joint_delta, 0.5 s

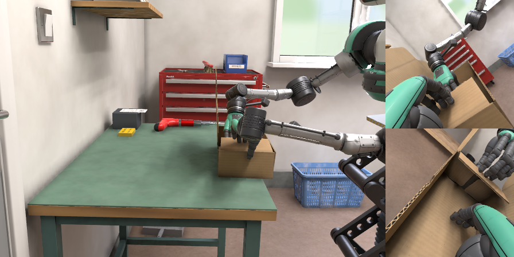R joints 56 21 -52 75 78 -71 -55, 527 -4 795, 2 3 -100, 0 100 3, 96, tips 16 -11 122, 21 106 124, 4 107 125, -12 107 122, -28 105 102. L joints 38 32 -15 75 104 -89 -80, 513 168 868, 1 -53 -85, 0 85 -53, 45, tips 14 -17 124, 21 -76 125, 4 -78 125, -12 -73 121, -27 -75 109. Torso joints 234. Base. Camera 624 1189 1152, 5 -97 -22, -100 -6 2

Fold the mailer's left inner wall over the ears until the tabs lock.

R497495496488498503496500t503503500i500500500m500500501r500499500l500500500 L527527416569369528582497t501497500i500501500m500501500r500500500l500500500 B500500500
